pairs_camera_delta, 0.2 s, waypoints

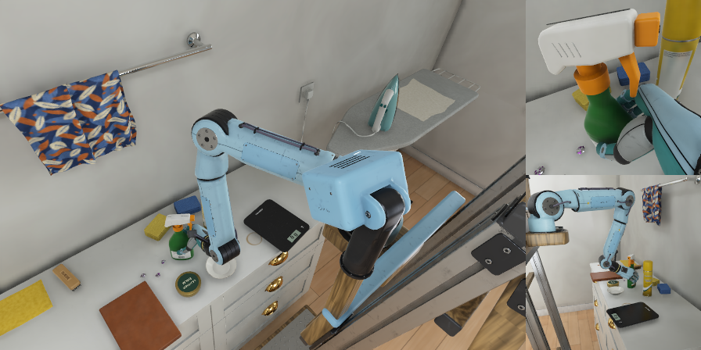R -285 241 1247, -75 49 45, -4 -71 70, 50, tips 15 15 125, 21 81 125, 4 79 125, -12 76 122, -27 76 109. Camera 1137, 6 -71 -70

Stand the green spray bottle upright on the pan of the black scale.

grip=-11 thumb thumb_x=+1 thumb_y=+10 thumb_z=-2 index index_x=+0 index_y=-7 index_z=-1 middle middle_x=+0 middle_y=-4 middle_z=+0 ring ring_x=+0 ring_y=-3 ring_z=+0 little little_x=+0 little_y=-2 little_z=+0
